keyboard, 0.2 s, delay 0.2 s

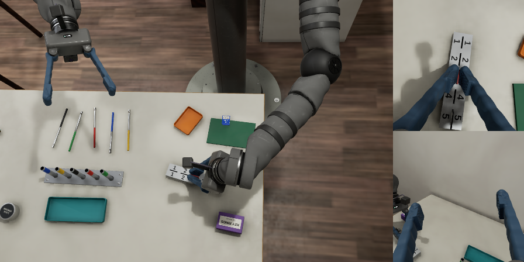R -339 675 376, 30 7 -95, -88 -37 -31, 124. L -122 990 266, -53 83 17, 32 0 95, 1. Camera 1031, -11 92 37, 99 12 0

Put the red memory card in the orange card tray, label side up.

L> a1 r10 x1
